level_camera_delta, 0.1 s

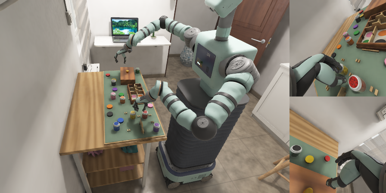R -158 548 1170, 0 100 0, -98 0 22, 50, tips 12 8 105, 20 71 105, 5 71 105. L 12 614 688, 0 100 4, 99 0 -17, 21, tips 13 -23 105, 20 -56 106, 5 -56 106. Base. Camera 695, 4 60 80, 100 -6 0

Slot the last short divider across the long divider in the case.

R500500500500500500501t500500500i500500500m500499500 L505501468498482500501t500501500i500499500m500500500 B500500500
